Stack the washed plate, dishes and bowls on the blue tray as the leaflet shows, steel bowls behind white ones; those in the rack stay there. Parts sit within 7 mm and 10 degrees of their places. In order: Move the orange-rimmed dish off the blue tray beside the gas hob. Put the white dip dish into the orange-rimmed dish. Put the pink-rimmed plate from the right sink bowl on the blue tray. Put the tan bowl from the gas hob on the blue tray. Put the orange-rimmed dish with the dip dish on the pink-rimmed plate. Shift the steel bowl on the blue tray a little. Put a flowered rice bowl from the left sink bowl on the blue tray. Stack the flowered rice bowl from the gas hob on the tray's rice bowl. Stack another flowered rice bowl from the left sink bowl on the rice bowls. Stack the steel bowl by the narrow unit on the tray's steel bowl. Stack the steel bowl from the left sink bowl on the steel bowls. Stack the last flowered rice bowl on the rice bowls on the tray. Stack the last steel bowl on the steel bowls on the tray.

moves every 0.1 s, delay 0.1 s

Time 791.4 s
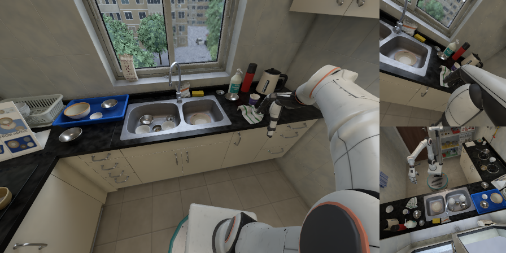C545 R590605364500600500513500599136t521485675i530648677m506649678r482650673l460647646e534533245

hold
Rt500498500i500503499m500501500
Rt500488495i500512494m500508495r500504498l500501499
Rt499477488i500526483m500514490r500509494l499508495
Rt500469479i500530475m500527481r500526481l498519486
Rt502474478i500525477m500524480r500530477l496530474
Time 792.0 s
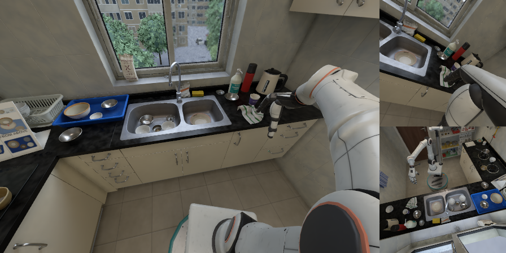C545 R590605364500600500513500599136t521473671i530660672m506656673r482653670l460647646e534533245

Rt500485486i500511487m500515485r500525478
Rt500490490i500505493m500509490
Rt499497496m500507493r500505494l499506492
Rt501499500
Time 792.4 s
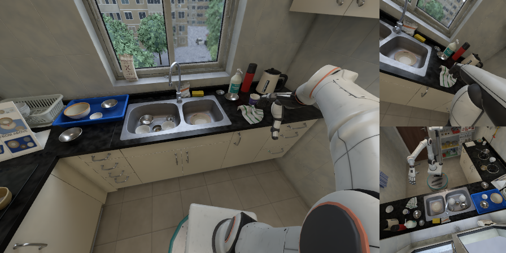C545 R590605364500600500513500599136t521448651i530682650m505680653r482684645l456676621e534533245

Rt506510511i500501499
Rt507520517
Rt507524517
Rt507521513
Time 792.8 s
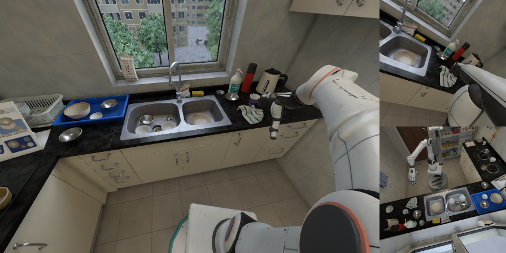C545 R590605364500600500513500599136t526457660i530684647m505685648r482686643l456679616e534533245

Rt505514508
Rt504509505
Rt496507503
hold
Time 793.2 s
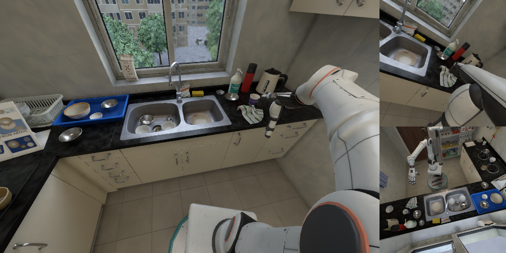C545 R590605364500600500513500599136t533478673i530684647m505685648r482686643l456679616e534533245

hold
hold
R489501504
R476504509499501500500
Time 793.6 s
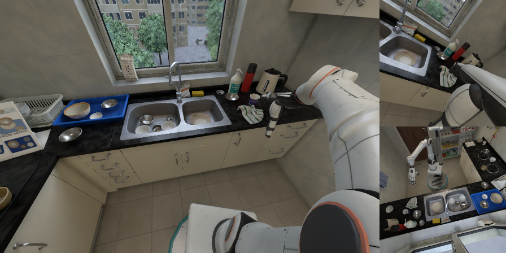C545 R590605364500600500513500599136t528483675i530684647m505685648r482686643l456679616e534533245

R463506514498501500500
R455507517
R452507518499500500500
R454507518499501501500
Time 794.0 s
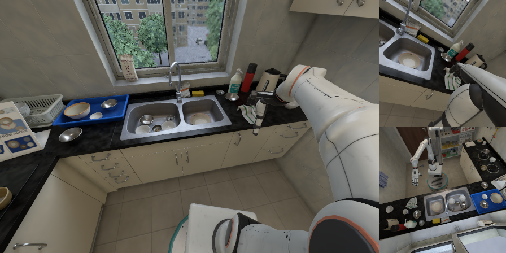C545 R575607370500600498515502599136t528483675i530684647m505685648r482686643l456679616e536533243

R462506515499501501500
R473504510
R486502505
hold
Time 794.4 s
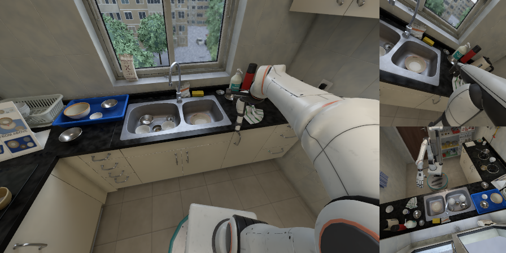C545 R559610376500600495516504599136t528483675i530684647m505685648r482686643l456679616e539533245

hold
R501499499500500501500
hold
hold
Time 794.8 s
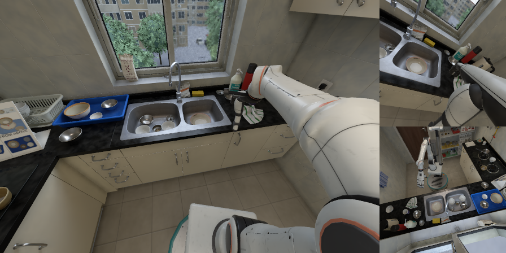C545 R558610376499600496516504599136t528483675i530684647m505685648r482686643l456679616e539533245

hold
hold
hold
R501499499
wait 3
B501502501
B503506504
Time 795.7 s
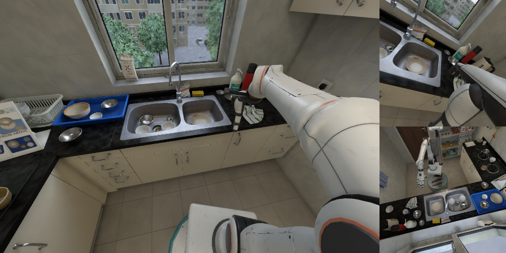C545 R558610376499600496516504599136t528483675i530684647m505685648r482686643l456679616e539533245

B506513508
B510521513
B513528518
B516535522
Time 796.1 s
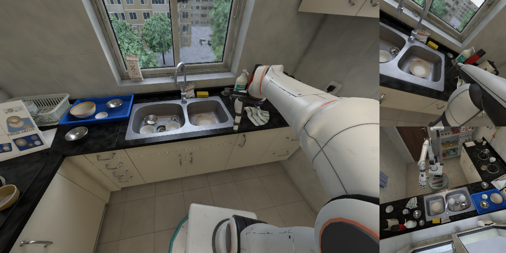C545 R558610376499600496516504599136t528483675i530684647m505685648r482686643l456679616e540533245

B518540525
B521546529
B522550532
B524555535
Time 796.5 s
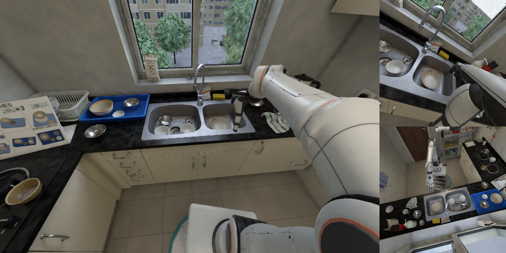C545 R558610376499600496516504599136t528483675i530684647m505685648r482686643l456679616e541533244

B526560537
B527561538
B528564540
B529565541
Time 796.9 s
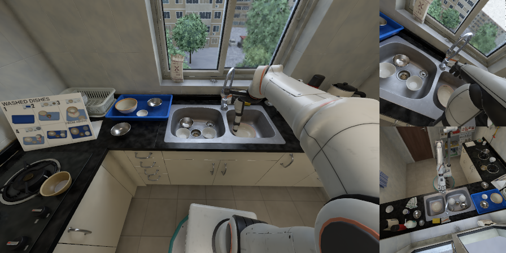C545 R558610376499600496516504599136t528483675i530684647m505685648r482686643l456679616e542533243

B529566542
B528566542
B528565540
B527561538
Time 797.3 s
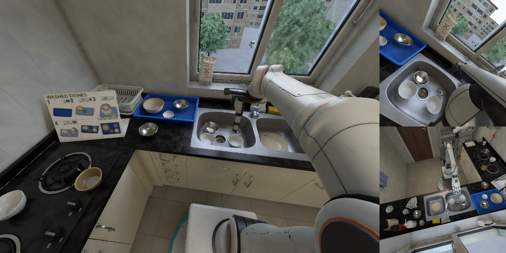C545 R558610376499600495516505599136t528483675i530684647m505685648r482686643l456679616e542533243

B526559537
B524554534
B522549532
B520545529
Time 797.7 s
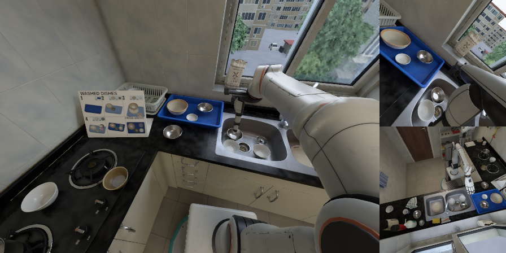C545 R558610376499600495516505599136t528483675i530684647m505685648r482686643l456679616e542533244

B518540525
B516534521
B512527517
B509520513
